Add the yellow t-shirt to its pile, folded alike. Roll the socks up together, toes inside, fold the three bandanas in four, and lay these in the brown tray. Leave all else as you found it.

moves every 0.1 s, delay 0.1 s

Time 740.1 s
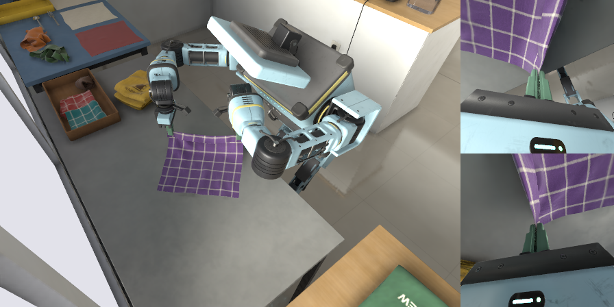C550 R437725464501600500492500400002e436680540 L508724458499600499508501600002e527665383

R501514509 L501514509
R501509506 L500510506e496503506
R500506503 L500506503e498501504
L500502501e499501502
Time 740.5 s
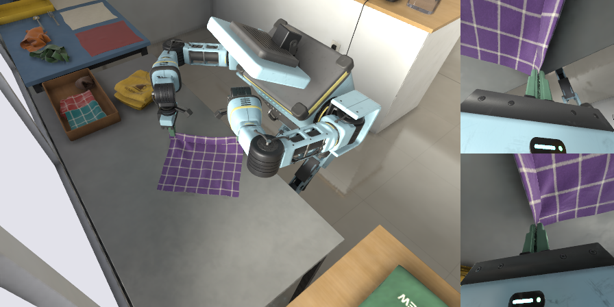C550 R438732468500600500492500400002e437682545 L508730462499600499508501600002e524668387

hold
hold
L500500500
hold
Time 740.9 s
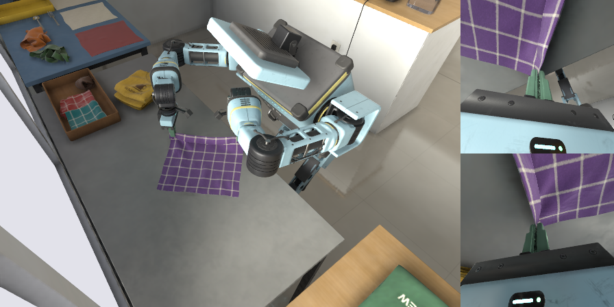C550 R438732468500600500492500400002e437682545 L508731462499600499508501600002e523668387

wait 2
R500498499 L500498499
R500496498 L500495497
R500492495 L500492494
R500489492 L499489492501500499500
